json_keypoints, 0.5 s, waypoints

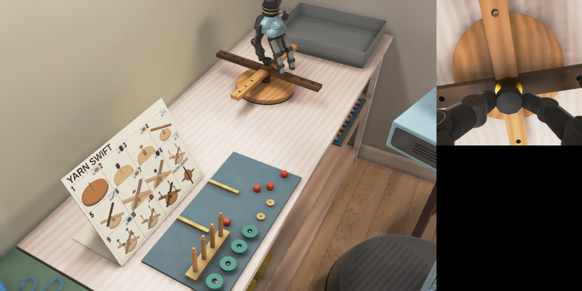R 804 -40 131, -1 1 -100, -100 0 1, 28, tips 0 -27 175, 30 95 176, 0 24 177, -30 98 175. Base. Camera -171 1125 1006, 55 -52 -65, -69 -73 -1
{"arm": {"points": [805.3, -41.7, 251.4, 827.9, -40.2, 131.2, 779.9, -40.0, 131.7], "thumb": [0.0, -26.8, 174.9], "index": [30.3, 94.8, 176.5], "middle": [0.0, 24.4, 177.0], "ring": [-30.3, 98.3, 175.3]}, "base": [0.0, 0.0, 0.000]}

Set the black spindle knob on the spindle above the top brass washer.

{"arm": {"points": [805.4, -41.7, 247.2, 820.5, -41.5, 127.0, 787.7, -38.5, 127.4], "thumb": [0.0, -7.6, 167.6], "index": [30.3, 94.4, 176.6], "middle": [0.0, -5.3, 164.9], "ring": [-30.3, 97.9, 175.4]}}
